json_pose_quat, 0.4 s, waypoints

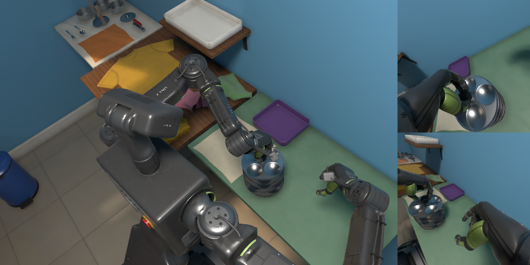R 383 -292 226, -22 45 -86, 90 43 0, 23, tips 15 20 124, 15 74 126, 6 43 74, -10 40 66, -21 39 59. L 372 -72 185, 0 1 -100, -98 -21 0, 22, tips 16 -27 124, 24 -63 125, 5 -66 124, -10 -43 56, -22 -42 51. Base. Camera -121 -529 1182, 33 55 -77, 72 -67 -18
{"right": {"position": [0.383, -0.292, 0.226], "rotation": [0.222, -0.517, -0.815, -0.138], "gripper": 0.023, "thumb": [0.015, 0.020, 0.124], "index": [0.015, 0.074, 0.126], "middle": [0.006, 0.043, 0.074], "ring": [-0.010, 0.040, 0.066], "little": [-0.021, 0.039, 0.059]}, "left": {"position": [0.372, -0.072, 0.185], "rotation": [0.004, -0.777, 0.630, 0.003], "gripper": 0.022, "thumb": [0.016, -0.027, 0.124], "index": [0.024, -0.063, 0.125], "middle": [0.005, -0.066, 0.124], "ring": [-0.010, -0.043, 0.056], "little": [-0.022, -0.042, 0.051]}, "base": [0.000, 0.000, 0.000]}

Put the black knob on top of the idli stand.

{"right": {"rotation": [0.221, -0.519, -0.814, -0.136], "gripper": 0.024, "middle": [0.006, 0.043, 0.073], "little": [-0.021, 0.040, 0.058]}, "left": {"position": [0.368, -0.071, 0.182], "rotation": [-0.001, -0.489, 0.872, 0.006], "gripper": 0.008, "thumb": [0.015, -0.051, 0.116], "index": [0.022, -0.052, 0.121], "middle": [0.005, -0.054, 0.120], "ring": [-0.011, -0.043, 0.056]}}
